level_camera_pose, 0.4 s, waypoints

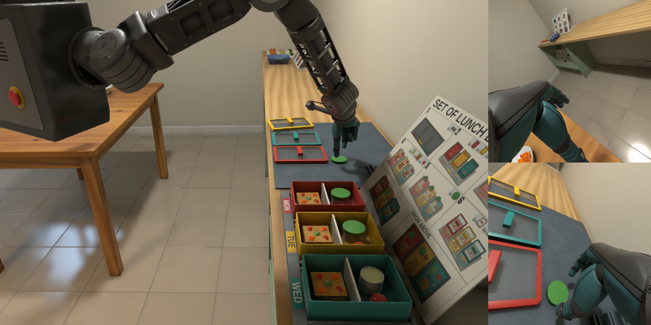R 286 444 975, 1 100 2, 54 -3 84, 35, tips 15 12 125, 15 81 126, 7 43 74, -10 40 66. L -632 258 1333, 0 100 0, -49 0 -87, 96, tips 15 12 123, 21 -106 124, 4 -106 125, -13 -107 122. Base. Camera 495, -1 44 90, 100 3 0
R572611494501600502554497584035t500500500i500500500m500500500r500500500 L342564583500600500451500413096t500500500i500500500m500500500r500500500 B500500500

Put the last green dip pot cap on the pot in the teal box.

R571619494501600502554498584035m500500499
